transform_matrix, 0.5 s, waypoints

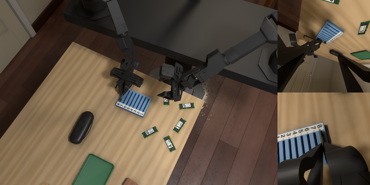R 428 -150 31, 49 -2 -87, -2 -100 1, 3. L 398 15 169, 18 -67 -72, 96 29 -3, 66. Camera 852 153 1162, -37 -19 -91, -40 92 -3
right matrix: 0.869 -0.020 0.494 0.428 -0.013 -1.000 -0.017 -0.150 0.495 0.009 -0.869 0.031; gripper: 0.003
left matrix: -0.227 0.957 0.178 0.398 0.689 0.287 -0.665 0.015 -0.688 -0.028 -0.725 0.169; gripper: 0.066

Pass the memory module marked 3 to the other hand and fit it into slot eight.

right matrix: 0.874 -0.019 0.485 0.427 -0.011 -1.000 -0.020 -0.151 0.485 0.012 -0.874 0.028; gripper: 0.026
left matrix: -0.227 0.958 0.178 0.398 0.689 0.287 -0.665 0.015 -0.688 -0.028 -0.725 0.168
